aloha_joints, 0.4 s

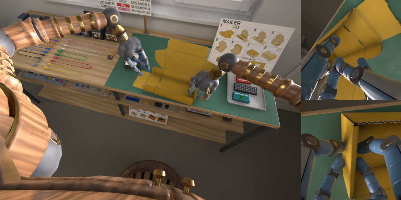R joints 46 71 -101 102 77 -70 16, 655 -110 806, 2 28 -96, 75 63 20, 30, tips 0 -27 175, 24 1 173, 1 23 174, -26 -3 174. L joints 60 84 -98 104 103 -67 -55, 657 224 932, -3 -43 -90, 6 90 -43, 0, tips 0 -26 162, 38 -5 191, -1 -37 190, -36 -3 190. Torso joints 313. Base. Camera 103 19 1542, 50 14 -86, 26 -97 0
[1.042, 1.473, -1.710, 1.808, 1.802, -1.177, -0.956, 0.00, 0.000, -0.026, 0.162, 0.038, -0.005, 0.191, -0.001, -0.037, 0.190, -0.036, -0.003, 0.190, 0.811, 1.241, -1.760, 1.784, 1.341, -1.213, 0.278, 0.16, 0.000, -0.027, 0.175, 0.024, 0.001, 0.173, 0.001, 0.023, 0.174, -0.026, -0.003, 0.174, 0.313, 0.000, 0.000, 0.000]

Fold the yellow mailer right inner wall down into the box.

[0.937, 1.471, -1.724, 1.796, 1.772, -1.136, -0.872, 0.00, 0.000, -0.031, 0.158, 0.032, -0.005, 0.190, -0.001, -0.033, 0.190, -0.032, -0.003, 0.190, 0.812, 1.239, -1.761, 1.782, 1.342, -1.212, 0.275, 0.08, 0.000, -0.023, 0.174, 0.022, -0.001, 0.172, 0.000, 0.020, 0.173, -0.024, -0.002, 0.173, 0.314, 0.000, 0.000, 0.000]
